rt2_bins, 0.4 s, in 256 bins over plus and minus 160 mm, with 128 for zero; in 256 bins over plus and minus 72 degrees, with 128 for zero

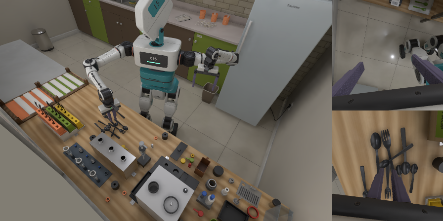R 515 -195 85, -6 -8 -100, 79 -61 0, 20. L 200 380 264, 0 0 -100, 0 -100 0, 128. Base. Camera 1148 314 1016, -65 -13 -75, -24 97 4

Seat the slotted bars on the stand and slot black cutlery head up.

0 117 159 103 116 138 144 215 128 128 128 128 128 128 0 128 128 128
